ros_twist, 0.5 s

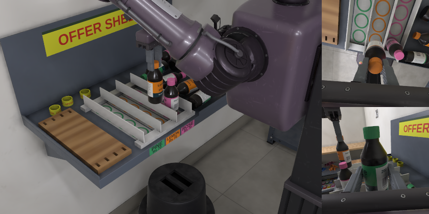R 501 -151 171, 26 97 -1, 97 -26 0, 48. L 417 84 225, 0 1 -100, 14 -99 -1, 26. Base. Camera -314 784 743, 59 -58 -56, -71 -70 -2

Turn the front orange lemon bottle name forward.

right_twist: {linear: {x: 0.001, y: 0.000, z: -0.001}, angular: {x: 0.00, y: 0.00, z: 0.00}}
right_gripper: {position: 0.041}
left_twist: {linear: {x: 0.000, y: 0.000, z: -0.134}, angular: {x: 0.00, y: 0.00, z: -0.47}}
left_gripper: {position: 0.016}
cmd_vel: {linear: {x: 0.000, y: 0.000}, angular: {z: 0.000}}
